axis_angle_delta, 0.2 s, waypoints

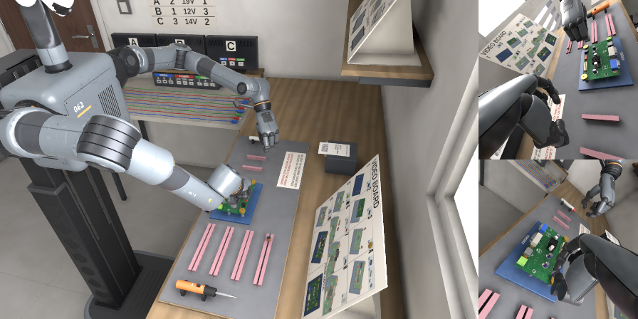R 500 42 878, 0 0 -100, 10 100 0, 0, tips 17 35 108, 25 55 109, 6 44 68, -13 41 61. L 537 312 914, 0 0 -100, -55 83 0, 16, tips 17 -23 108, 26 -69 109, 6 -44 75, -13 -40 66. Base. Camera 752 -691 1653, -24 75 -61, 96 26 -6

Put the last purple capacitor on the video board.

right position: -2.9 3.7 -0.3; rotation: 0.15 0.07 -0.99 0.4; gripper: 0.0; thumb: 0.1 1.0 -0.4; index: -0.1 -1.0 -0.6; middle: 0.0 0.0 -0.1; ring: 0.0 0.0 -0.1
left position: 0.0 0.0 0.0; rotation: -0.24 0.44 0.87 0.7; gripper: 1.7; thumb: 0.0 -0.1 0.0; index: 0.0 0.0 0.0; middle: 0.0 0.0 -0.1; ring: 0.0 0.0 0.0
base: 0.0 0.0 0.0
